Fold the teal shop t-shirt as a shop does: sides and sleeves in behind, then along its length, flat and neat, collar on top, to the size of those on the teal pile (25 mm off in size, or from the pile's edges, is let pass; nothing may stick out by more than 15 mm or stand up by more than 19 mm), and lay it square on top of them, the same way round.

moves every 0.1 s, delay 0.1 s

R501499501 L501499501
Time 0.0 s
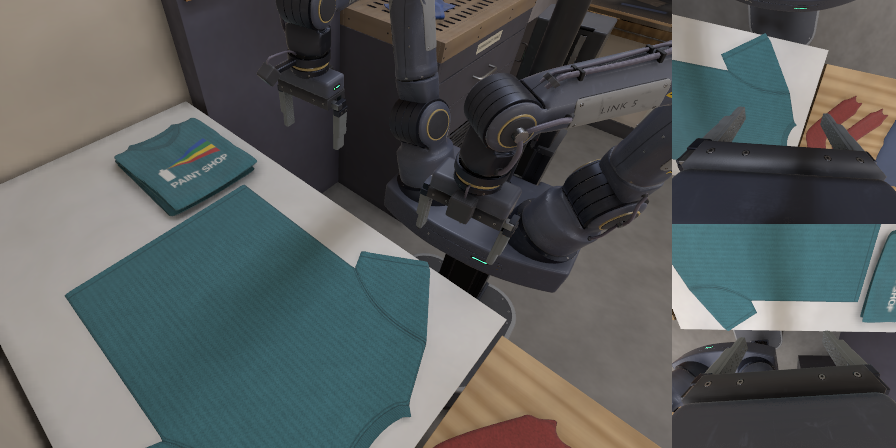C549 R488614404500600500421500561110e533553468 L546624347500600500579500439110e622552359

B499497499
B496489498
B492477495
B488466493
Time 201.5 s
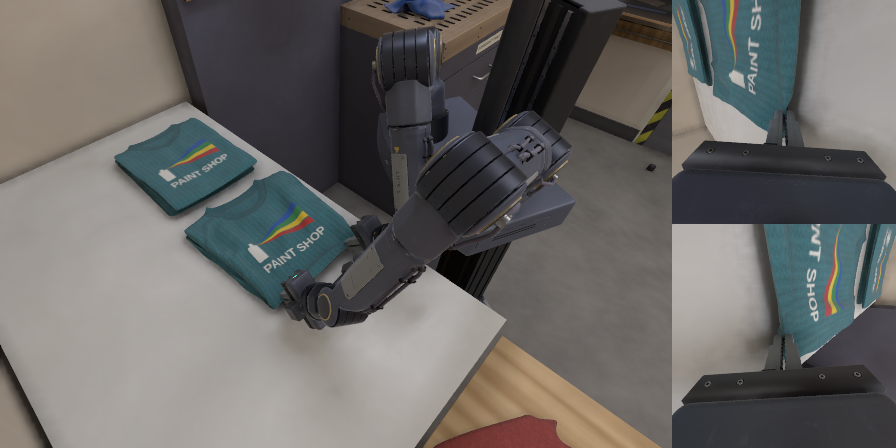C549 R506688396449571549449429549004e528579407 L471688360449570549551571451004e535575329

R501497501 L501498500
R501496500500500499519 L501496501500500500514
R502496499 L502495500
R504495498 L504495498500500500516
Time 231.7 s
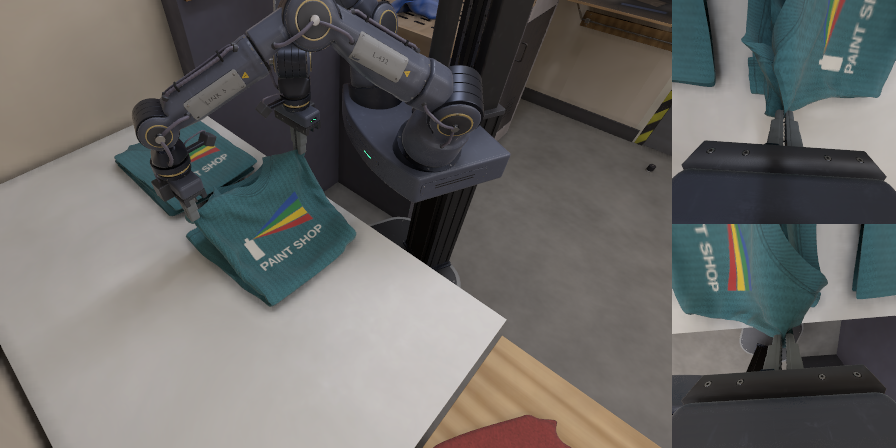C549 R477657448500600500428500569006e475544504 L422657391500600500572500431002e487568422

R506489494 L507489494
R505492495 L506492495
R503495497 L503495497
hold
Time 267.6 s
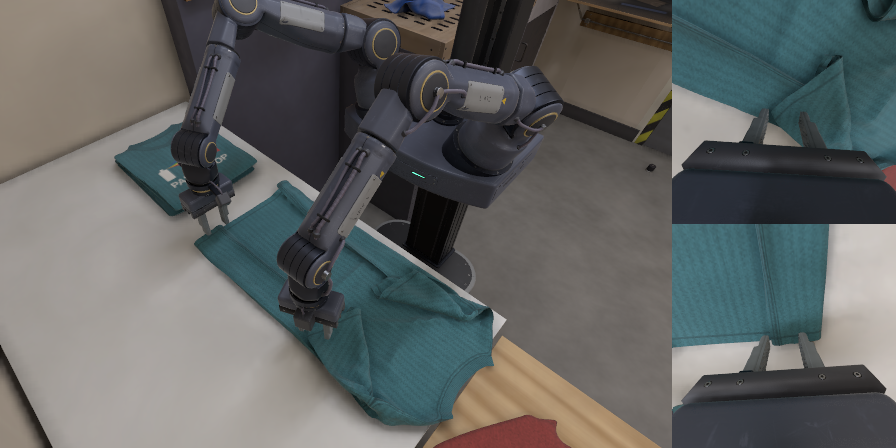C549 R426684407497600497431496428041e448582471 L489684338503600499594497467044e528580388

R505501500 L500501499
R504502500 L500502499
R503502500 L501503500
R502503501 L501502500
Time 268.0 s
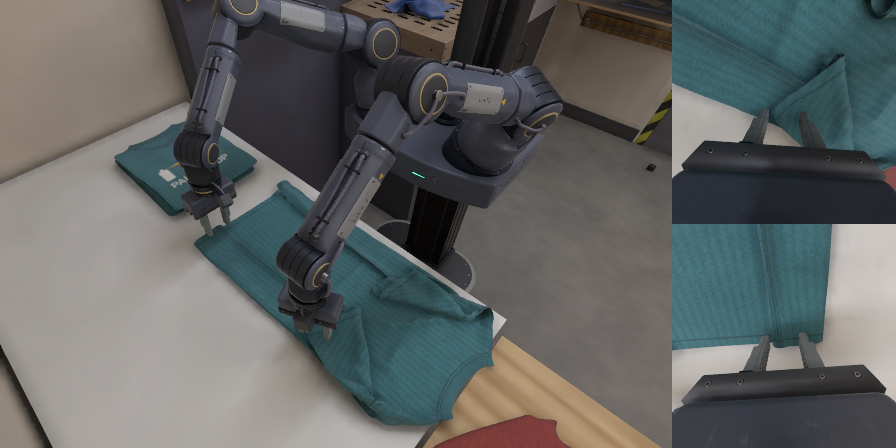C549 R427685407497600497431496428041e448582471 L488685338503600499594496467044e528580387

R501503501 L501502501
R501502501 L501502500
R501502500 L501503500
R501502500 L501503500
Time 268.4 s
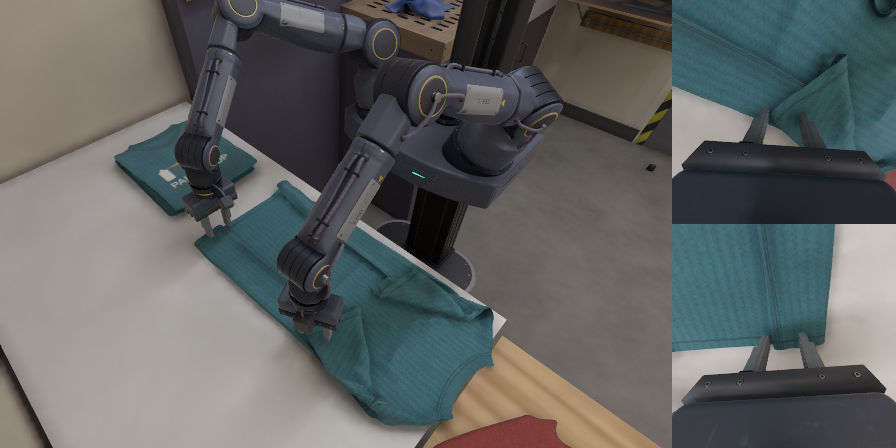C549 R427686407497600497431496428041e448583471 L488686338503600499594497467044e528581387

R501502500 L501503501
R501502500 L501502501
R501503500 L502502501
R501503500 L502503500
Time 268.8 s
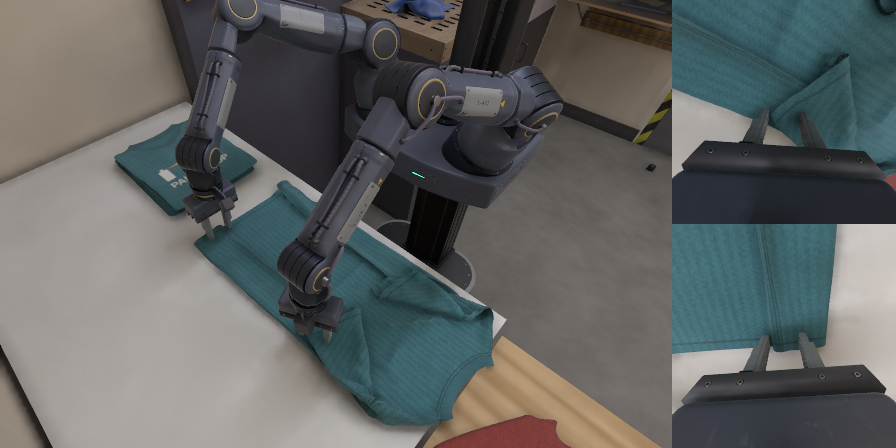C549 R427688407497600497431496428041e448584470 L488688338503600499594497467044e528582387

R501502501 L501503500
R500502501 L501502501
R500502501 L501502501
R501502500 L501503500
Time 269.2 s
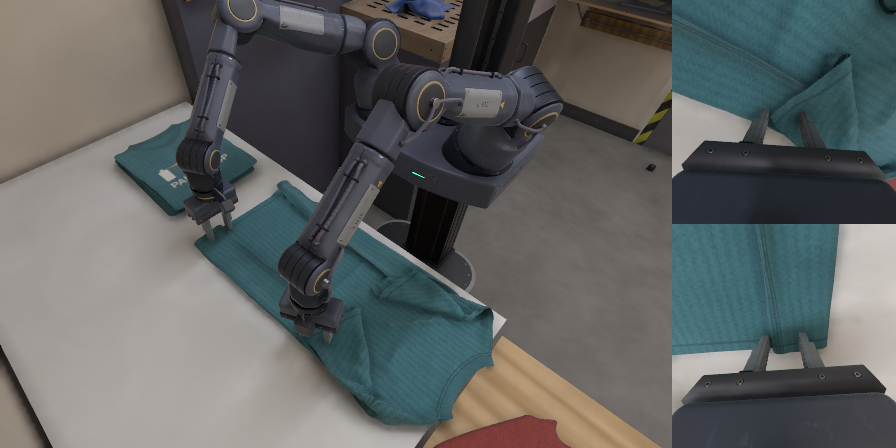C549 R427689407497600497431496428041e447585470 L489689338503600499594497467044e527583387

R501502500 L501502500
R501502500
hold
hold
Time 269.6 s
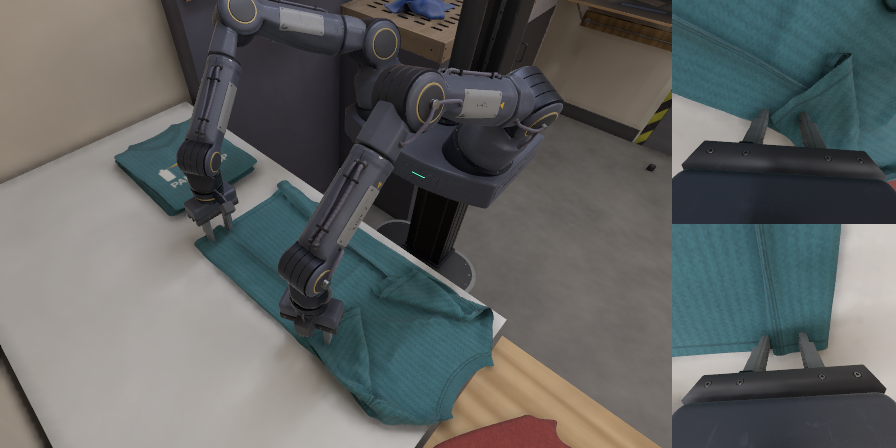C549 R427690407497600497431496428041e447585469 L488690338503600499594497467044e527583387

hold
R501500500
R501501500 L501502501
R501501500500500500496 L502502500500500500496
R500502499 L503502500
R499502498500500500491 L504502500500500500490
L504502499
R500502499500500500496 L504502499501500500496
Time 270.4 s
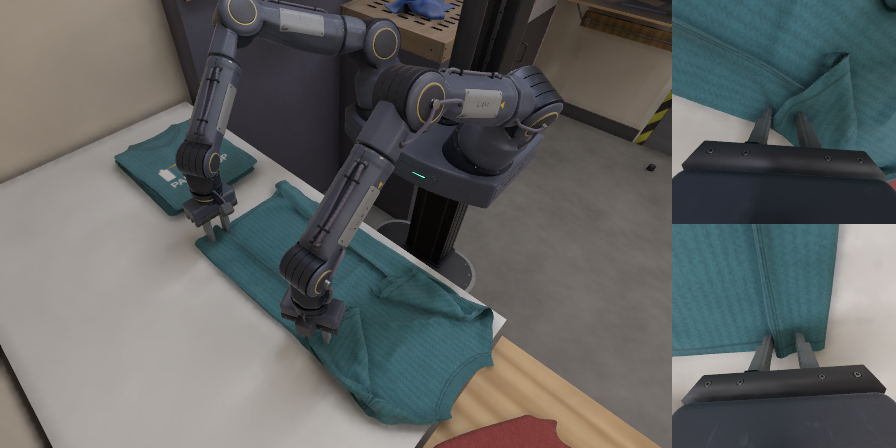C549 R426690406497600497431496428032e447586469 L489690337503600498594497466034e527583386

R499502498 L504502499
R500502498500500500496 L504502499500500500495
R500502499 L505502499
R500502499500500499496 L505502499500500500495
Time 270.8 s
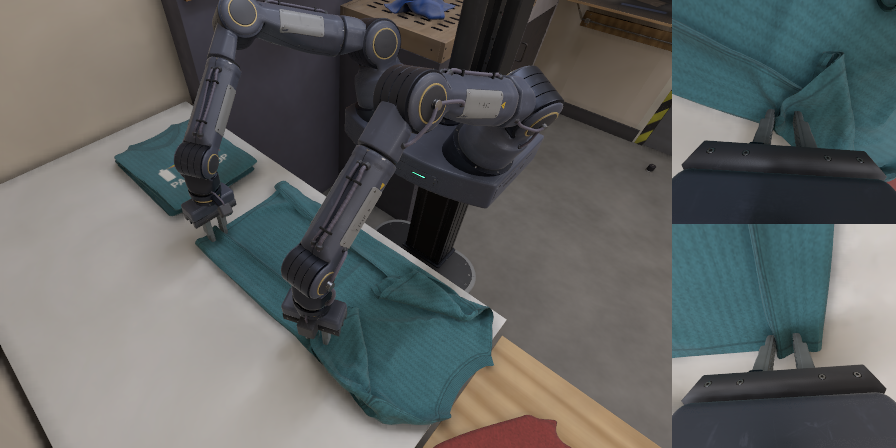C549 R425690406497600497431496428025e447587468 L490690337503600499594497466027e528583386

R499502498 L505502499
R500502499500500500496 L505502499500500500496
R500502499 L505502499
R500502499501500500495 L505502499500500500495
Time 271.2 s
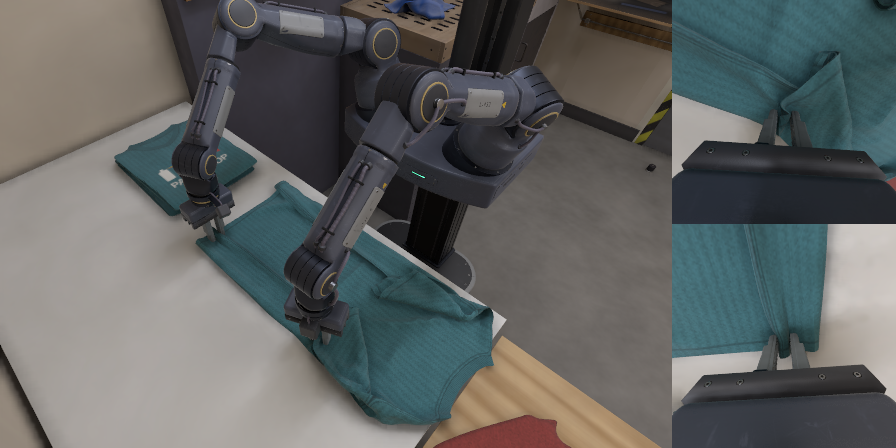C549 R425690405497600497431496428017e447587468 L491690337503600499594497466018e528583386

R499502499 L505502499
R500502499500500500497 L505502499500500499495
R499502499 L506503499
R499502499500500500497 L506503499500500500497
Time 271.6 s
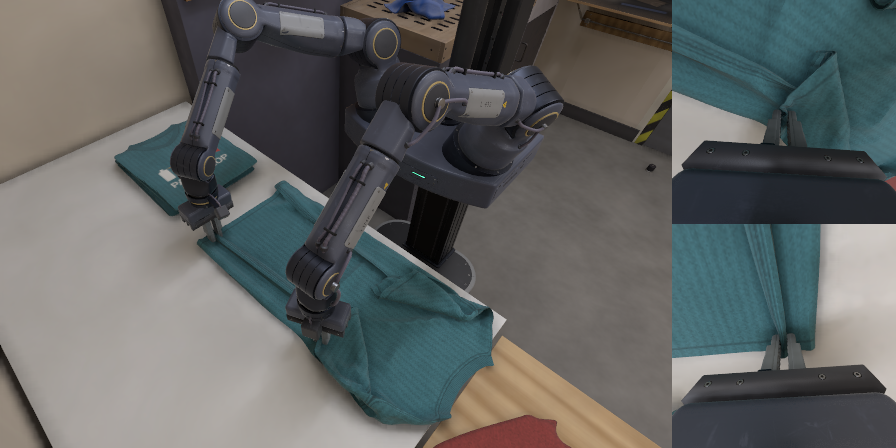C549 R424690404497600497431496428010e447588467 L492690336503600499594497466009e529582385

R499502499 L506502499
R500502500 L506502499
L505503499
hold
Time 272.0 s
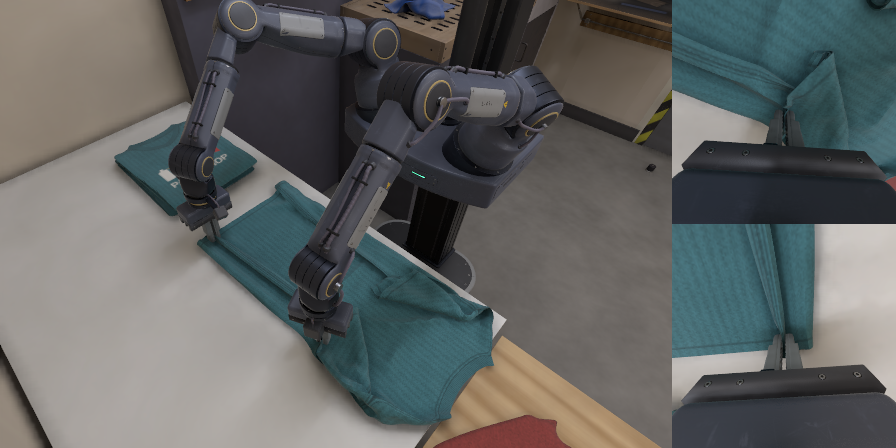C549 R423690403498600497431496428005e447588467 L492690336502600499594497466005e529582385

hold
hold
hold
L504502499
hold
hold
L504503499
hold
hold
hold
R501503500
L504502499
R501502501
L504503499
hold
hold
R501503501 L504502499
hold
hold
L504503499
R501502501
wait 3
R501503501 L504502499
hold
hold
R501502501 L504503499
hold
hold
R501503501
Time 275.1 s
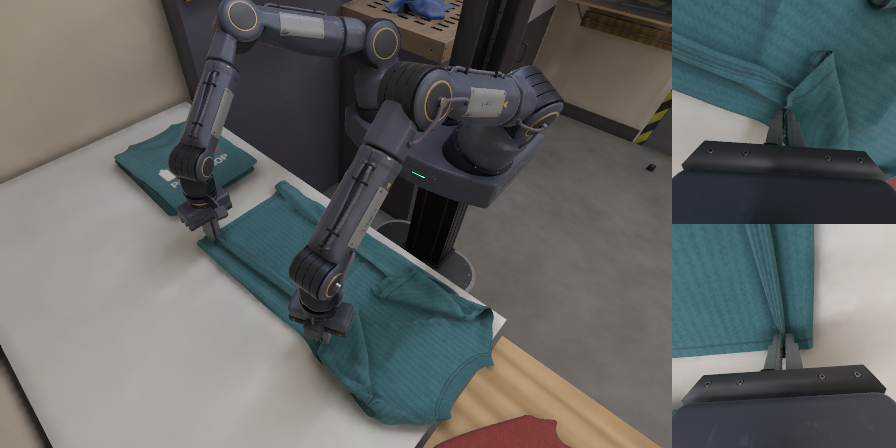C549 R423690403497600497431496428005e447588467 L492690336502600499594497466005e529582385

hold
hold
L504502499
R501502501
L504503499
hold
R501503501
hold
hold
R501502501 L504502499
hold
L504503499
R501503501
hold
R501502501
L504502499
hold
R501503501 L504503499
hold
hold
R501502501
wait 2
R501500501501500499500 L504499499500499500500
R500497501 L504496499
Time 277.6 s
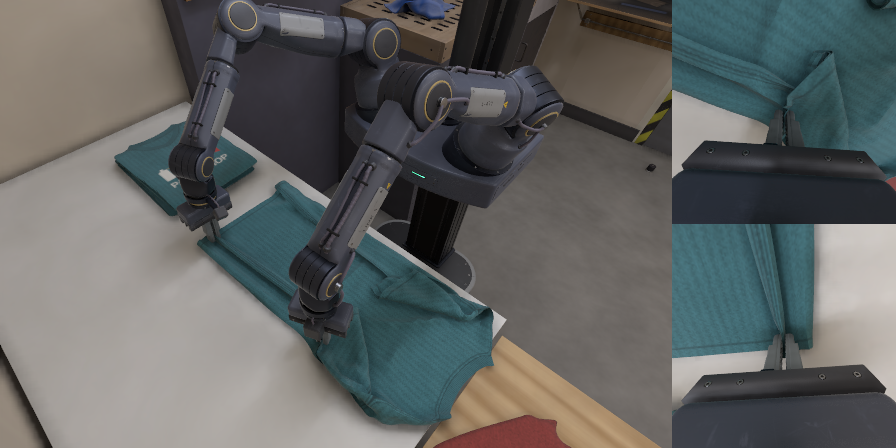C549 R423690403498600497431496428005e447588467 L492690336502600499594497466005e529582385

R500493501502500499500 L504491498500499500500
R500490500502500499500 L503486498500498501500
R500488499502499499500 L503483497500497501500
R499487499 L503481497500497501500
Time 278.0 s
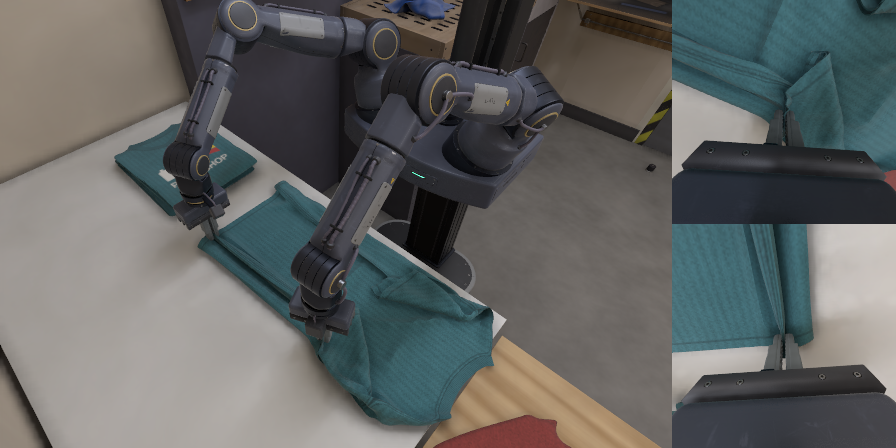C549 R423687403500600499431499428005e447588466 L493686336501600500595499468004e530579385

R498487499 L503478496500496500500
R497487498 L504477496500496500500
R497487498 L504476495500495500500
R497488497 L504476495500495500500
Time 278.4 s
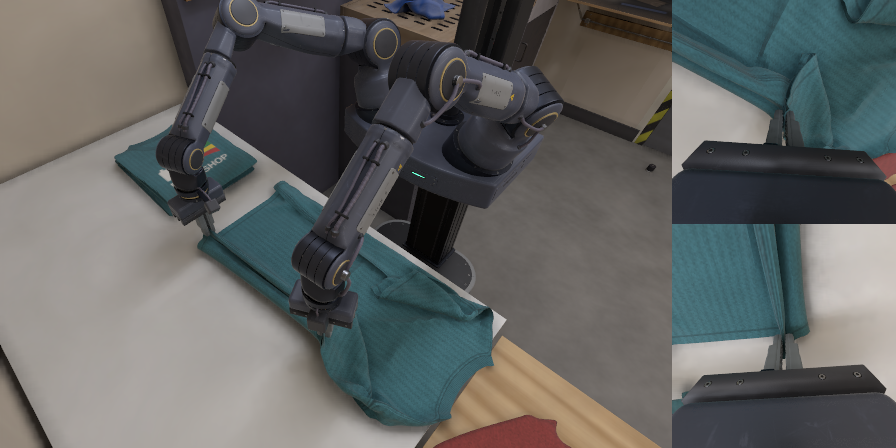C549 R422682402500600500432500427005e448586466 L494677334500600500596500474004e533574385

R497490497 L504479495500495500500
R497492498 L503482495499496500500
R498495500 L503489497
hold
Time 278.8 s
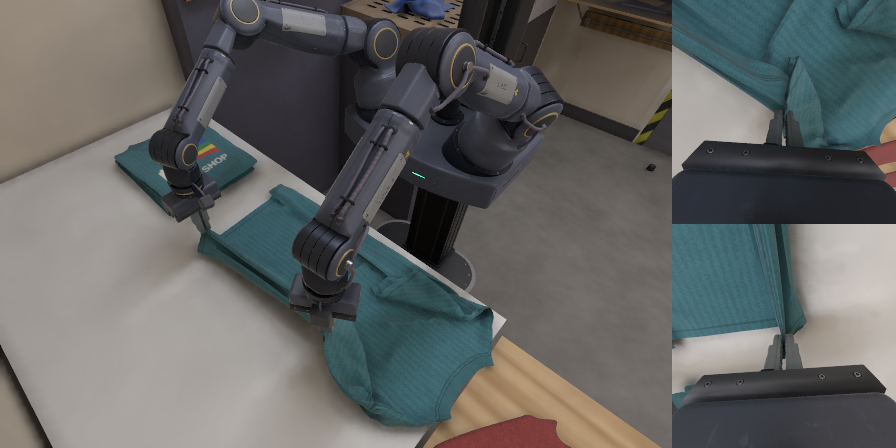C549 R421678401500600500431500427005e449585466 L494669332500600500598500480004e535569386

L503499499500500499500
L502499499
hold
hold
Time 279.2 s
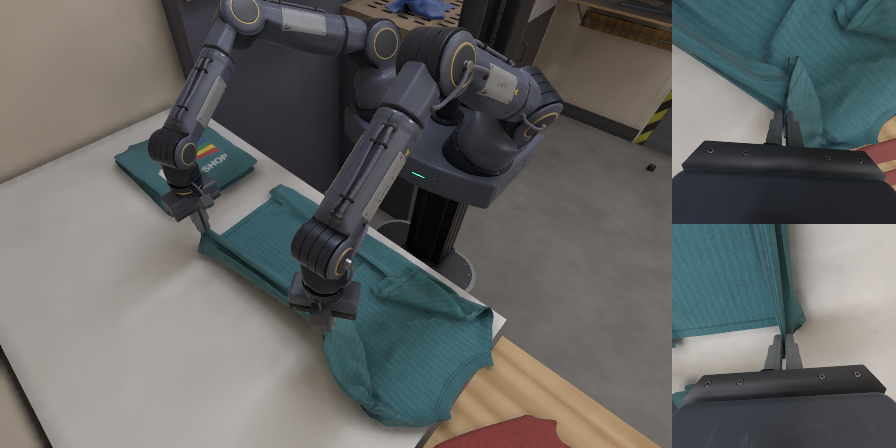C549 R421678401500600500431500427005e449585466 L494668332501600500598499480004e535569386

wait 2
L503499498499500500496
L504498497
L505497496500500500497
L506496496500500500509
L506496495499500500497
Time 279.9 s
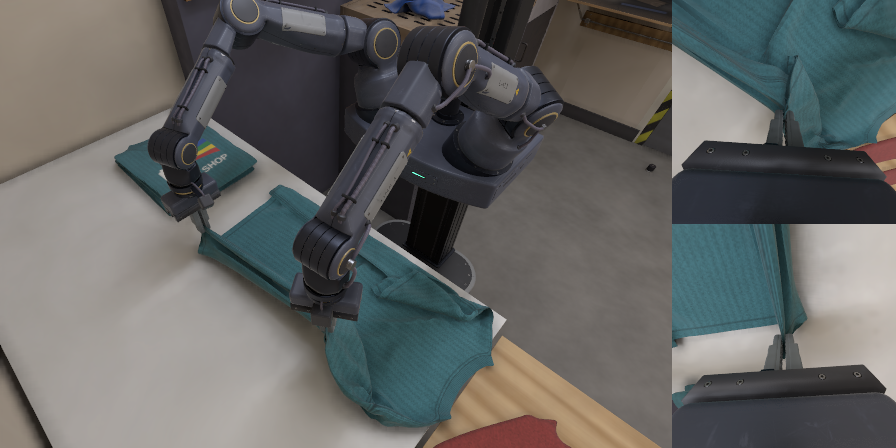C549 R421678401500600500432500427005e449585466 L495667332500600501598500481005e536569386

L506496495499500500497
L506497495
L506497496
L506496496499499499500
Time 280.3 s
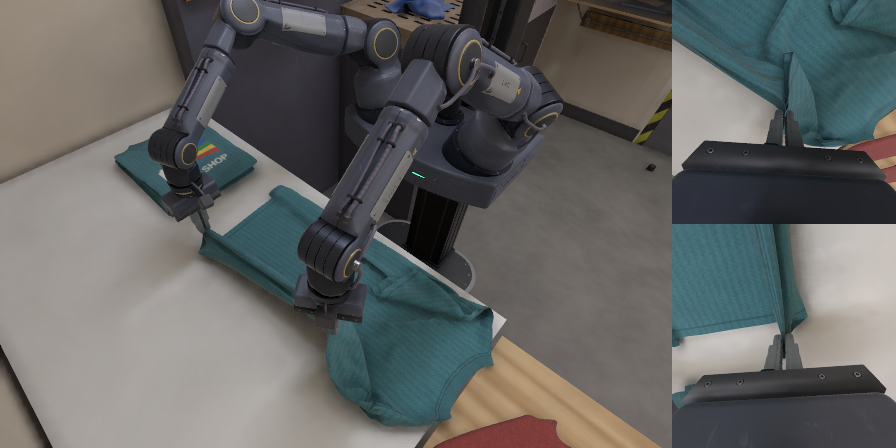C549 R421678401500600500432500427005e449585466 L496666330500600500598500481003e537568385

L506496495
L506496495
L506497495499500500509
hold
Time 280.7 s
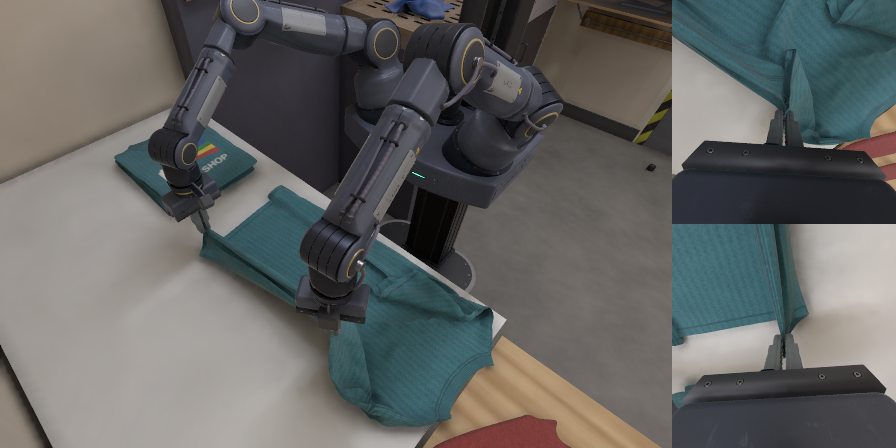C549 R421678400501600500432500427005e449585466 L498665329500600500598500482005e537567385

L503499498500500500509
hold
L503499498499500499509
hold
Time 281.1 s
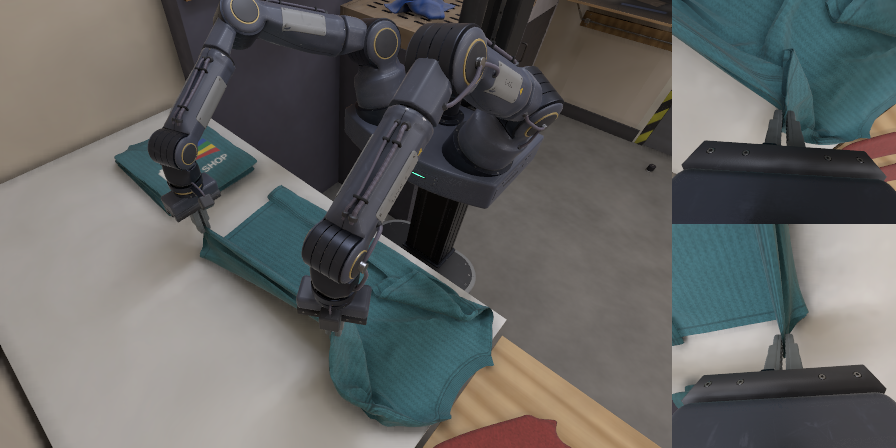C549 R421678401500600500432500427005e449585466 L498665328500600500598500482005e538567384

L501500501500501500497
hold
L501500500500500500500
L501499500500500500509
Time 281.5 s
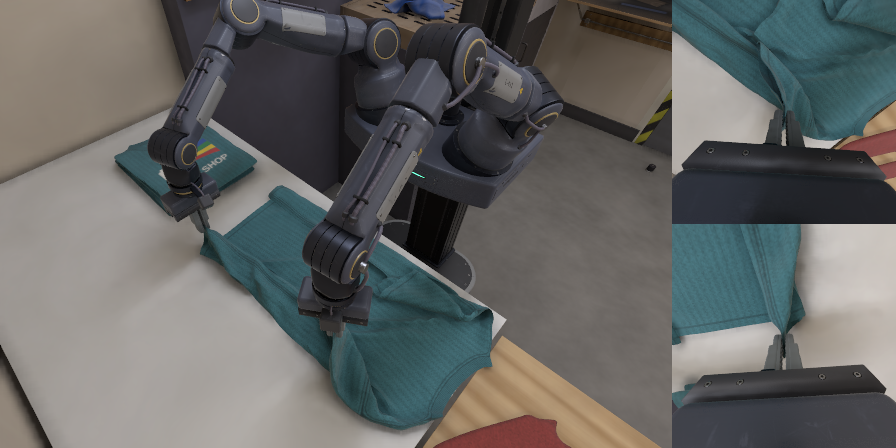C549 R420678401500600500431500427005e449585466 L498665328500600500598500481005e538567384

L501499501500500500497
hold
hold
L501499500500500500509
R501499500
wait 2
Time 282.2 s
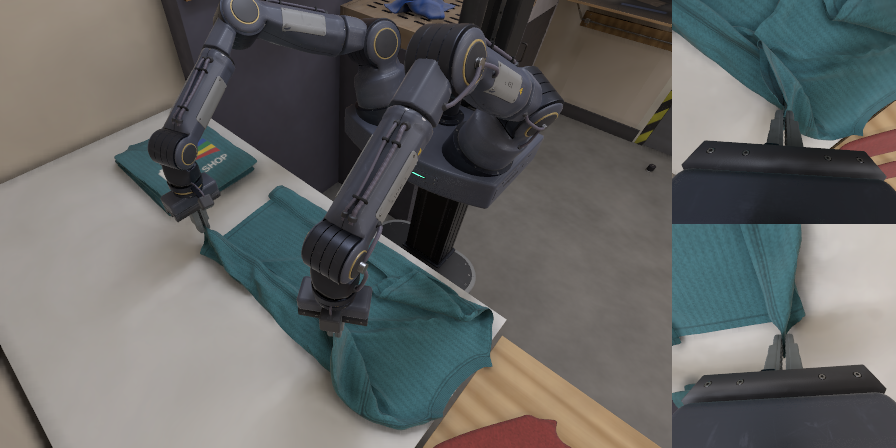C549 R420678401500600500431500427005e449585466 L498665328500600500598500482003e538567384

hold
L501499501500500500509
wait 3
L501500500499500500490
hold
L501499501
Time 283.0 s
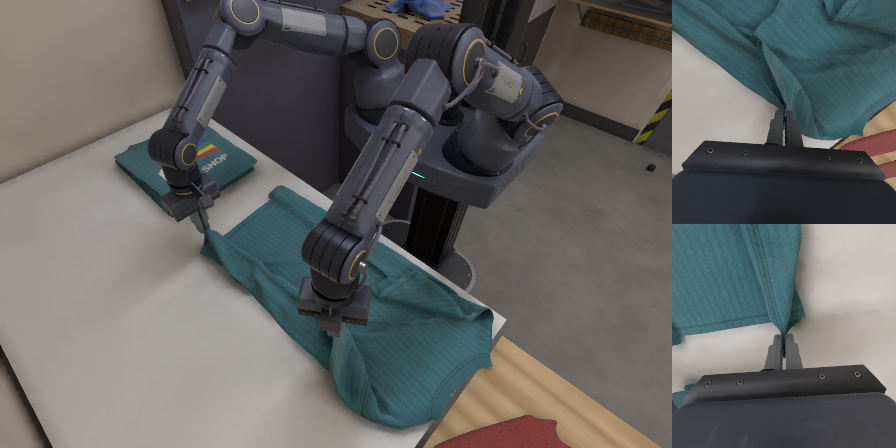C549 R420678401500600500431500427005e449585466 L498665328501600500598499482003e538567385

R501499501500501500500 L501498500500499501500
R501498500 L501497499
L502497499500498500500
R501498500 L502496499500498500500
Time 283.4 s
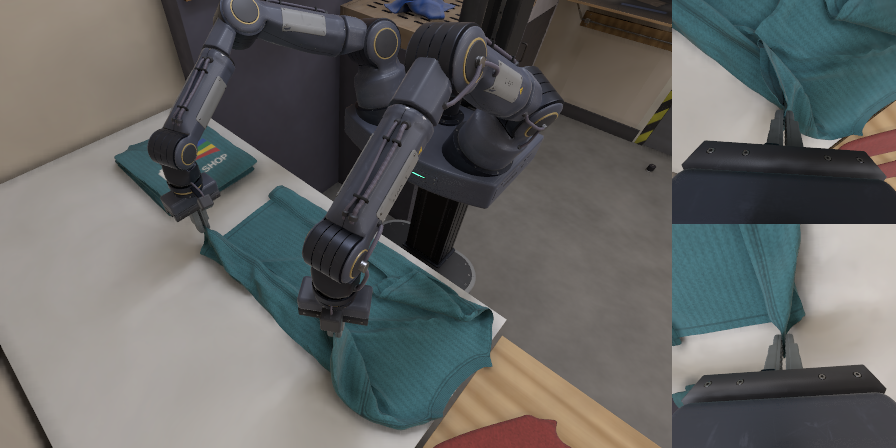C549 R420678401500600500431500428005e449585466 L498664328500600499598500482003e538567385

R500498501 L502494498500498500500
R500497500 L503492496500497500500
R499496499 L504488494499494501500
R499495499 L504484491498492502500
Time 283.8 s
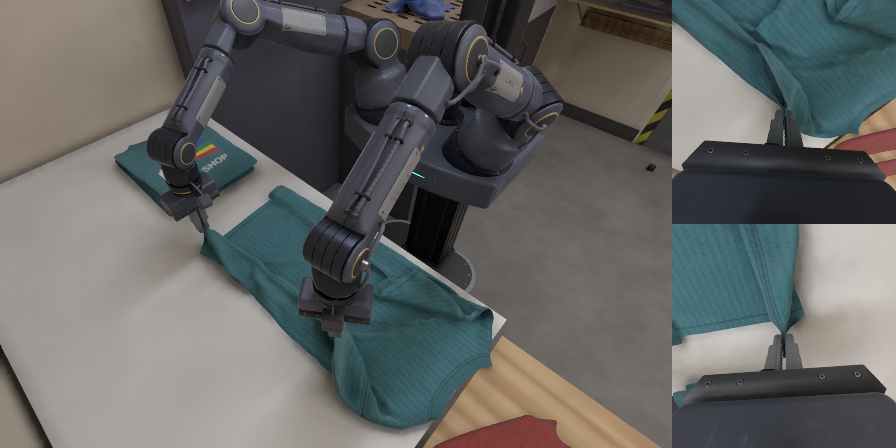C549 R420678401500600500431500428005e449585466 L499662327500600499599500486003e538566384

R498495499 L505478488497491503500
R497494498 L506475486497489504500
R497494497 L506475486497488504500
R497494498 L506476485497488504500
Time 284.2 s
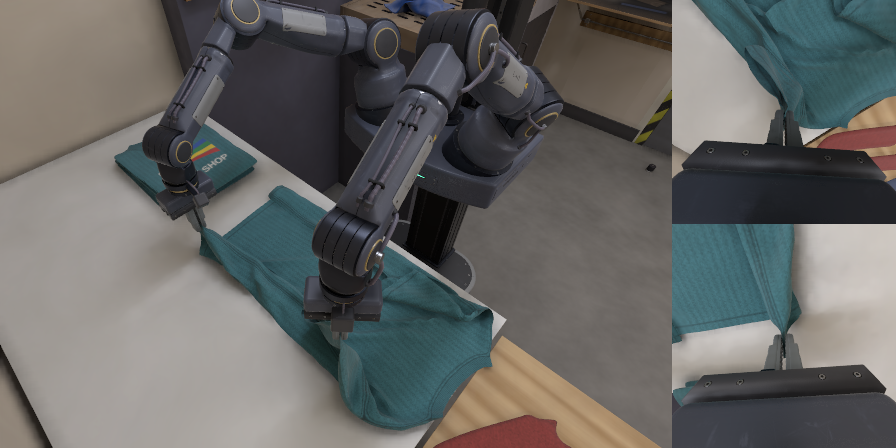C549 R419676400500600500431500428005e449585465 L500654322496600496600504499003e541562385

R498495498 L506479487497489504500
R498496498 L506482489498490504500e503497501
R498496499 L505484490498491504500
R498496499 L504484491498491503500
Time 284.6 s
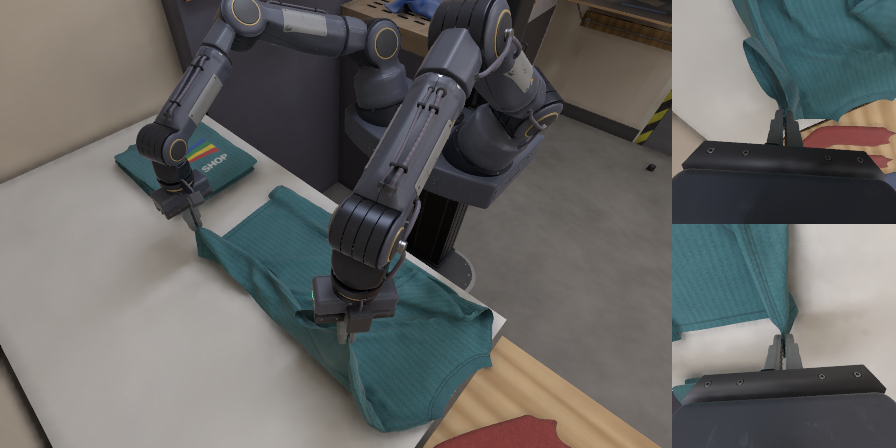C549 R417674399500600500431500428005e449585464 L503645316492599491598510516003e544559385

R498495499 L504485491498491503500
R499496499 L504487492499492503500
R499497499 L504489492499493503500
R499497499 L504490494499493503500
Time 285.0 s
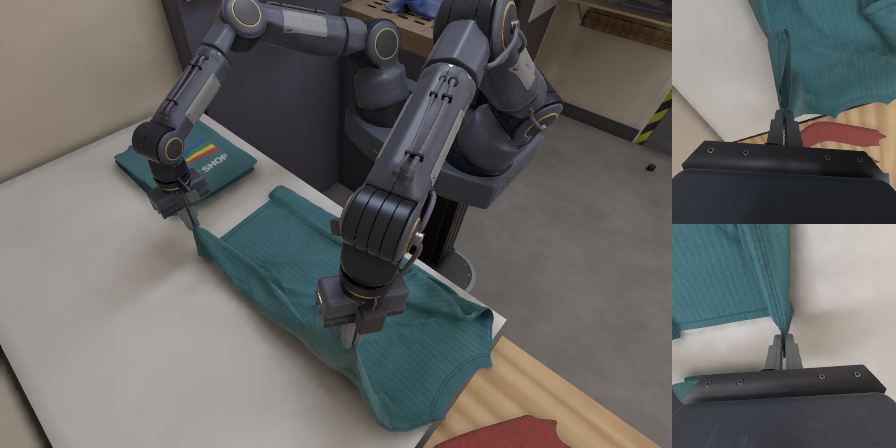C549 R416673398500600500431500428005e450586463 L504639311488599487595515528003e546557386

R499497499 L504491495499494503500
R500497499 L503493496499495502500
L502496498
hold
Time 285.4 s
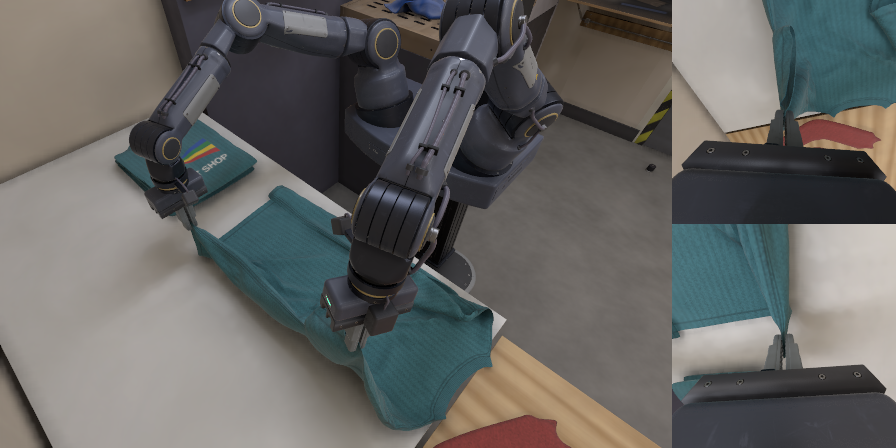C549 R415672397500600500431500428005e450586463 L505636309486598485591519536003e547556385

hold
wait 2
R500499502 L501499500
hold
hold
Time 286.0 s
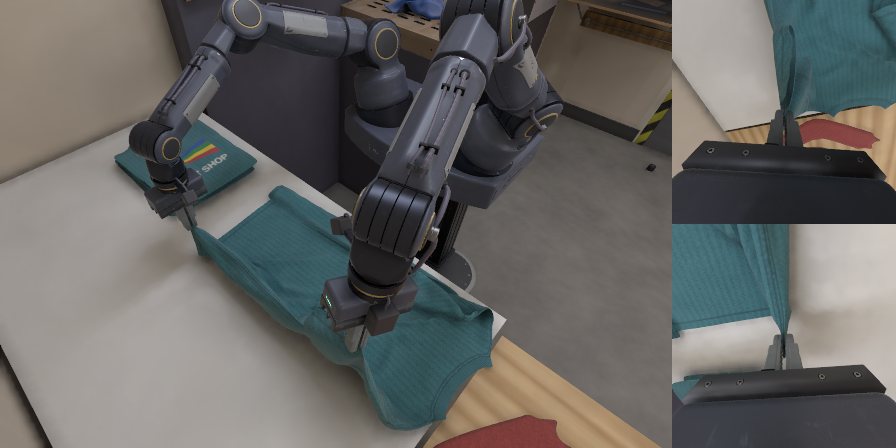C549 R415672397500600500431500428005e450586463 L505635308486598485591519536003e547556385

hold
hold
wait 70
R501499501498500501500 L505500505499498502500
R501499502497500502500 L509501509498497503500
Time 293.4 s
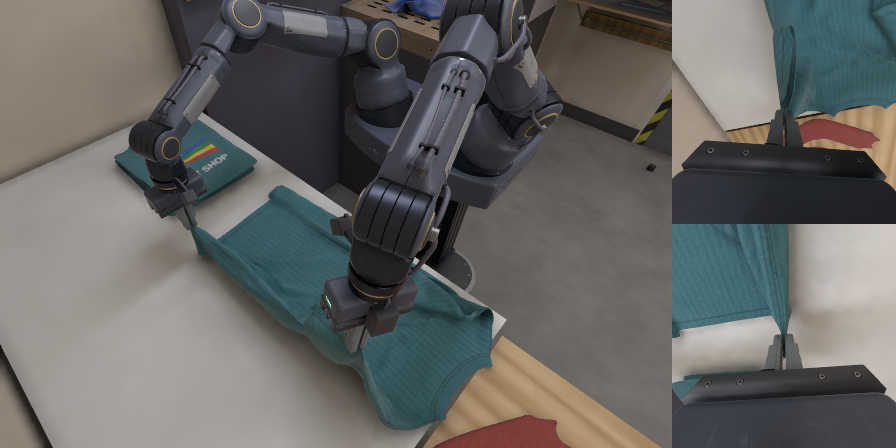C549 R415672398500600500431500428005e450586463 L505635308486598485591519536003e547556385

R501499502496500504500 L511501512497496504500
R501501502496500504500 L512502513497496504500
R501501502495500504500 L514504514497495504500
R502501503495500505500 L515506516497495505500
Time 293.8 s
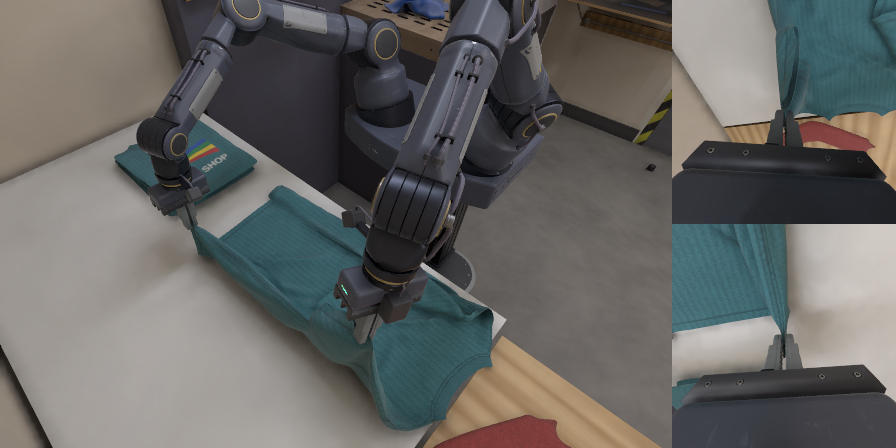C549 R415672398495600495431493428005e449583466 L509636313482596480588525540003e551550390

R502500503495500505500 L515507517497496506500
R502501503494500505500 L516509517497496506500
R501502503494500506500 L517511519497495506500
R502503504493500506500 L519514521496495506500
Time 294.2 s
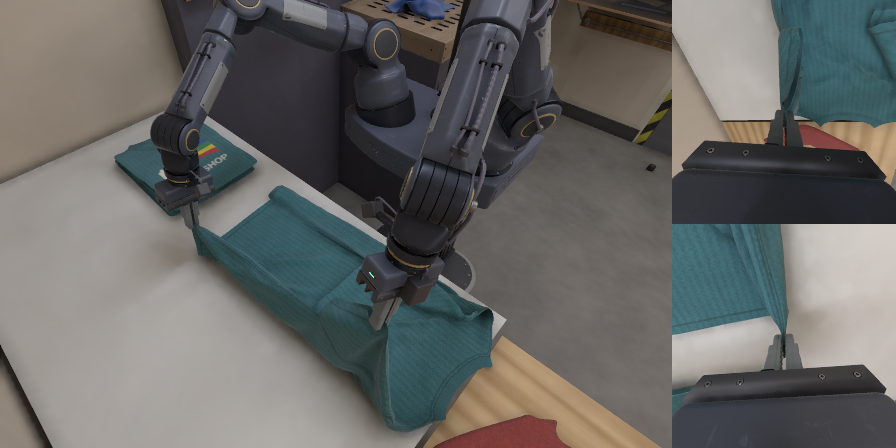C549 R416673399488599487432483429005e450578471 L515640319475594475583534545003e558543395

R502503504493500506500 L520518522496495506500
R503504505493500507500 L521522522496495507500
R503505504493500507500 L521525522496496507500
R503505504493500507500e503492503 L521527522496496507500
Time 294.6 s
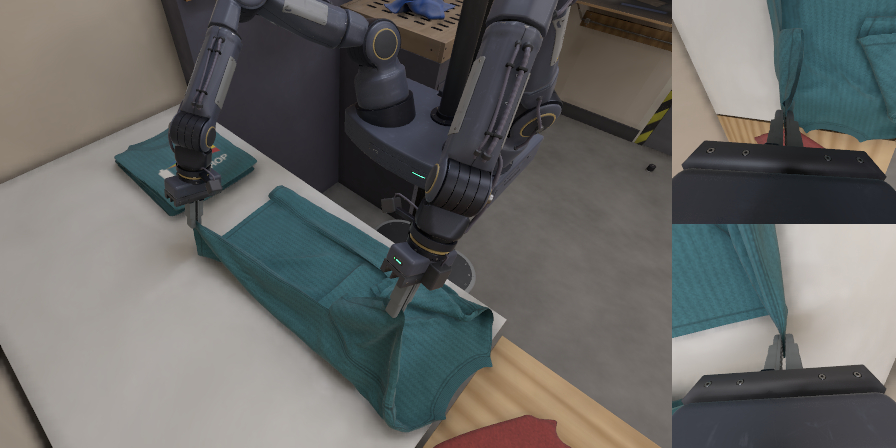C549 R416675401479595478434469431005e451574474 L523648329469589467576544548003e567538396

R503506505493500507500 L520528521496497506500
R503506505493500507500 L518526518496497505500
R503506505493500507500 L516525517496498505500e534520461
R503506505493500506500e512490485 L514525516496499506500e525524464
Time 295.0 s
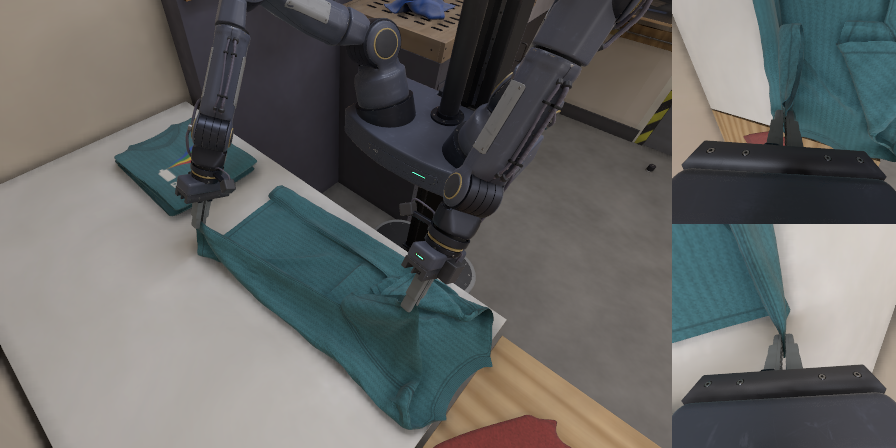C549 R417677402469590468438456435005e453569474 L532660337464584461569553549003e583541382

R502507507494500505500e505497492 L512524515497499506500e517525468
R502507507495500505500e497504501 L510521513497499505500e511525473
R503507505495500505500e491509508 L509520512497499504500
R503506503494500505500e485515516 L509519511497500503500
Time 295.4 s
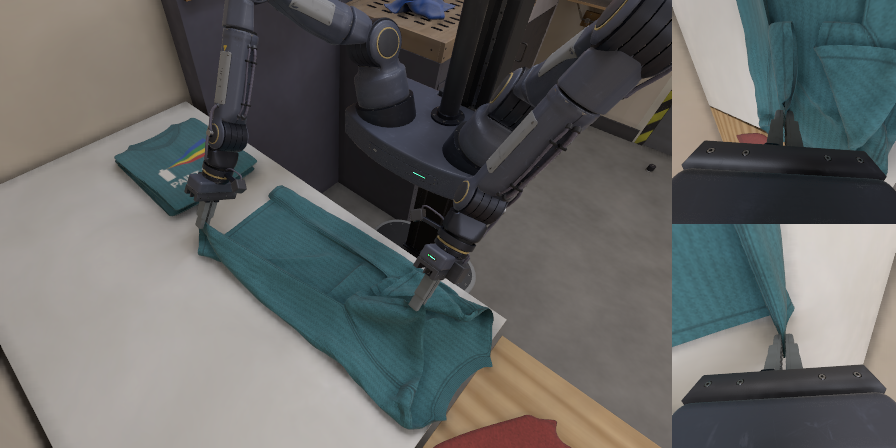C549 R418681405462584461442446439005e456567471 L537670343458579456564560547003e591551368

R502505503494500505500e481520523 L509517510497500503500
R502504504495500504500e482521523 L508515509497500503500
R502504503495500504500e486519519 L507514508497500503500
R502504502496500504500e489518514 L507513507497500503500
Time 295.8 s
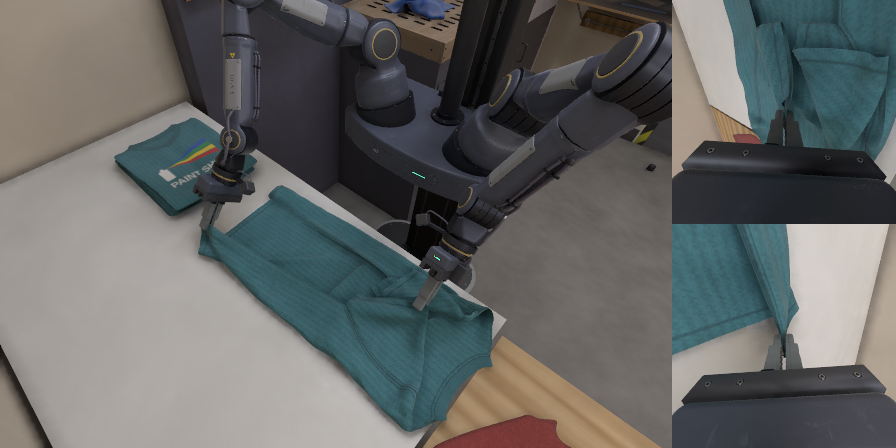C549 R419683406457578455446437443005e449574479 L540677347454575452561565545003e593561359

R502503503496500504500e491515512 L506511505497499502500
R502502503497500503500 L505508505498500502500
R501502502497500502500 L504507505
R501502502497500502500 L503506503499500501500
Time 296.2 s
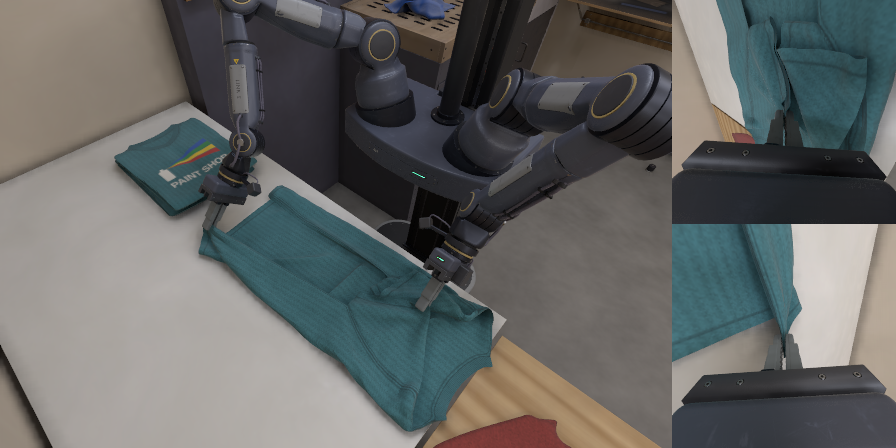C549 R420685407453573451450432447005e445580484 L542682349452572450559569542003e593570354

R502502502 L502504502
R501500501499500501500
L501500501499500500500
hold
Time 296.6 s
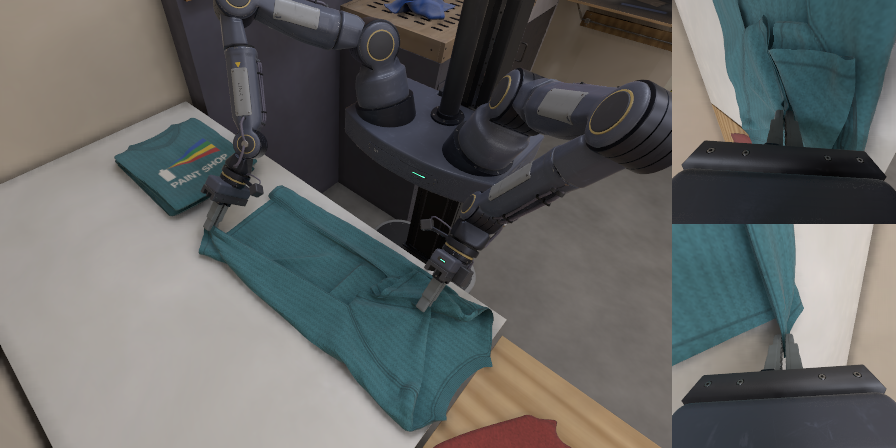C549 R420686407451571449451429449005e444583486 L543684350451571449558570542003e593573352

hold
hold
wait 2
R502498503
R503497505
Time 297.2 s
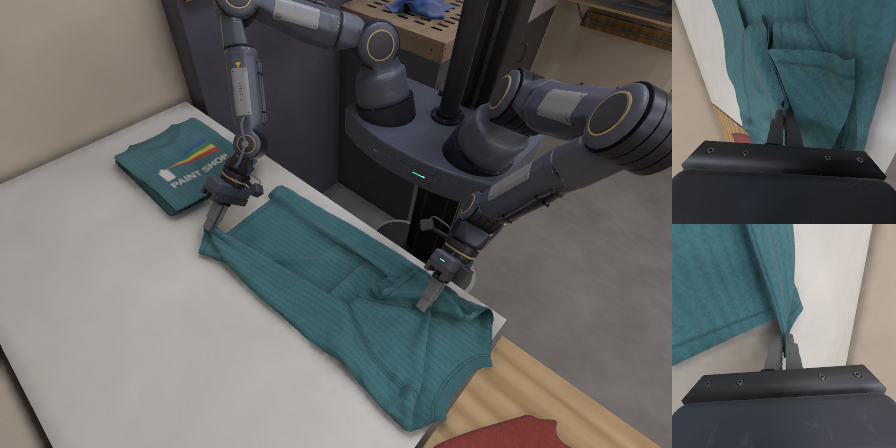C549 R420686407451571448451429449005e444583487 L543684350451571449558570541003e593573352

R505497507
R506497507501500500500
R506497508
R507497508
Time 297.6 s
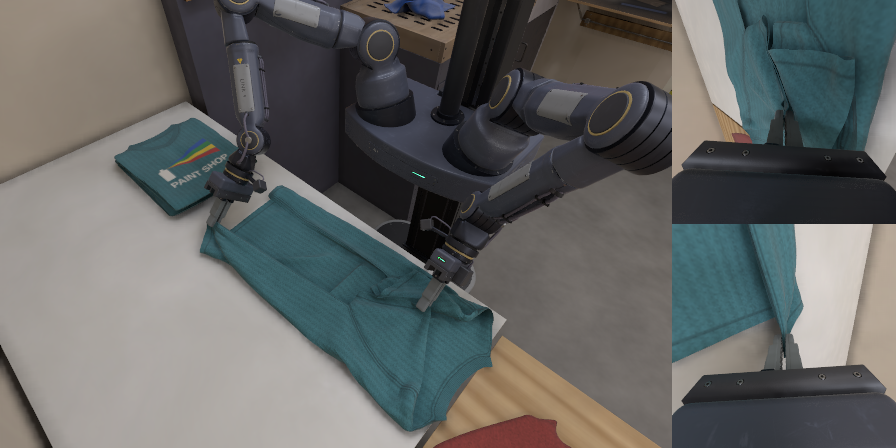C549 R422685410451571449451430449005e444582488 L543684350451571449558570541003e593573352

R508499509
R508499508
R508500507
R508501507
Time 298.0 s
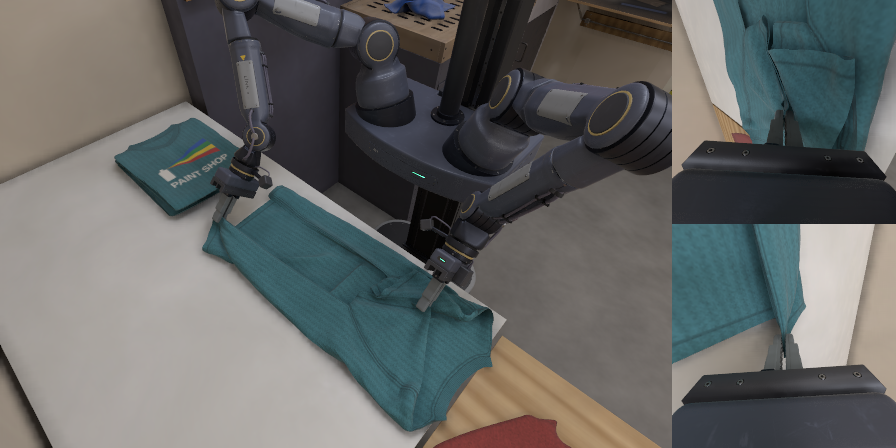C549 R425684413451571449451430448005e444581490 L543684350451571449558570541003e593573352

R508502506
R507501505
hold
hold
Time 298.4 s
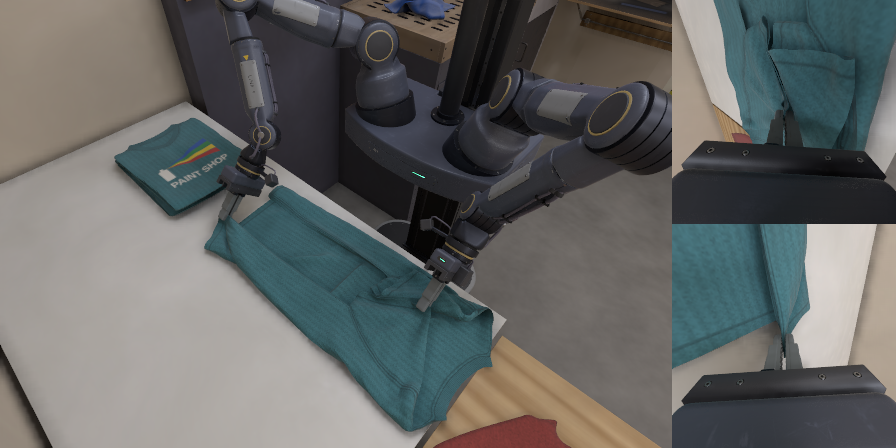C549 R428685415452571449451430448005e444582492 L543684350451571449558570541003e593573352

hold
hold
R501500501500500501506
R501499500500500501514
R501498501
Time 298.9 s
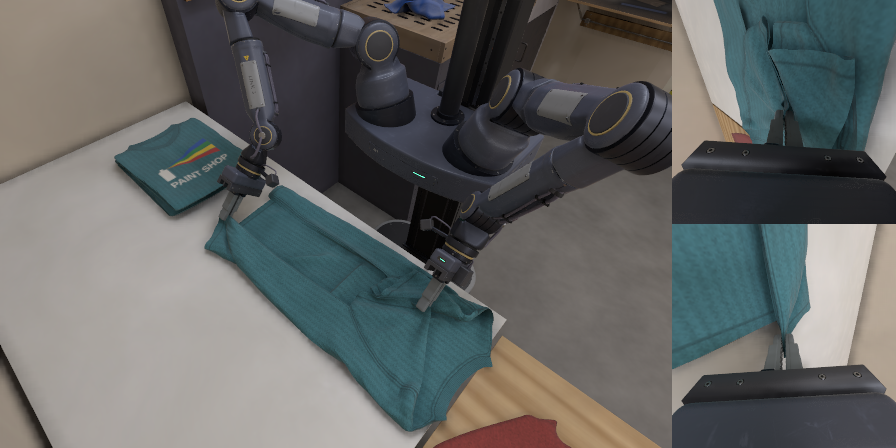C549 R428685415451571449452429448005e443582492 L543684350451571449558570541003e593573352

R501497501499500500516
R503495504
R506492506500500500500
R509488508502500499500
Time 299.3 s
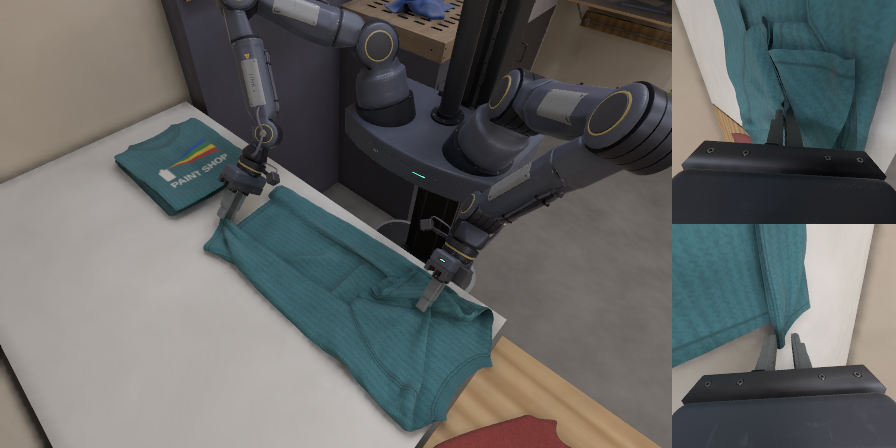C549 R429684416451570449452429449021e444582493 L543684350451571449558570541003e593573352

R511486509503500497500
R511484509506500494500
R510483507510500492492
R507484500511500490500
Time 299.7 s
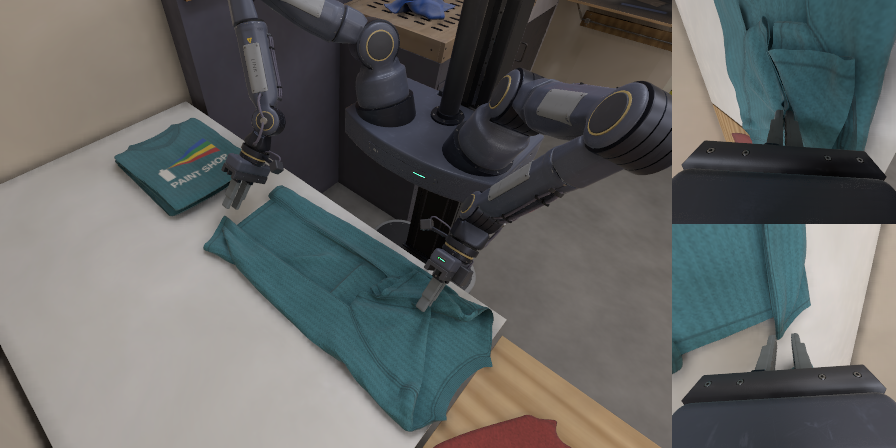C549 R433678419456577454447436444021e448572493 L543684350451571448558570541003e593573352

R505486494511500490486e538458460
R502489491509500491500
R499492489506501494500
R496496491504501496500
